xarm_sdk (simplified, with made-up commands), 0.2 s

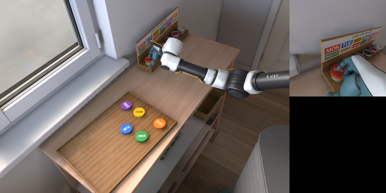R 595 -565 71, 48 3 -88, 16 -98 6, 41, tips 15 8 124, 18 85 125, 6 43 74, -10 41 65, -21 39 60. Base. Camera 403 375 848, 17 -66 -74, -98 -16 -8
arm.set_servo_cartesian([594.7, -564.7, 71.1, 176.4, -28.7, 11.2])
arm.set_gripper_position(362)
arm.move_thumb(15.2, 8.4, 124.4)
arm.move_index(18.1, 85.2, 125.1)
arm.move_middle(6.1, 43.5, 74.1)
arm.move_ring(-9.9, 40.7, 65.5)
arm.move_little(-21.4, 38.8, 59.7)
base.move(0.0, 0.0, 0.0)

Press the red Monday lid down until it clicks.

arm.set_servo_cartesian([594.2, -563.3, 56.6, 179.7, -27.4, 9.6])
arm.set_gripper_position(367)
arm.move_thumb(15.2, 6.5, 124.4)
arm.move_index(14.4, 86.9, 125.2)
arm.move_middle(6.1, 43.5, 74.2)
arm.move_ring(-10.0, 40.8, 64.9)
arm.move_little(-21.3, 38.6, 59.9)
base.move(0.1, -0.2, 0.0)
